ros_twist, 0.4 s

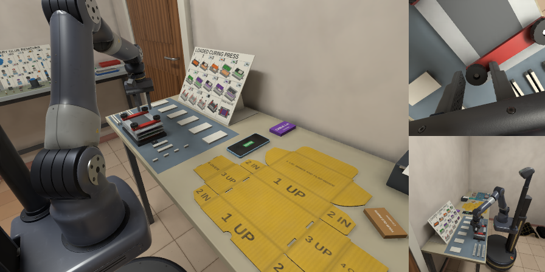R 382 403 85, 0 0 -100, -94 33 0, 37. Base. Camera 94 -477 445, 48 71 -51, 80 -59 -7

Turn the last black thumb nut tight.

twist: {linear: {x: -0.009, y: -0.011, z: 0.074}, angular: {x: 0.00, y: 0.00, z: 1.90}}
gripper: {position: 0.037}
cmd_vel: {linear: {x: 0.000, y: 0.000}, angular: {z: 0.000}}
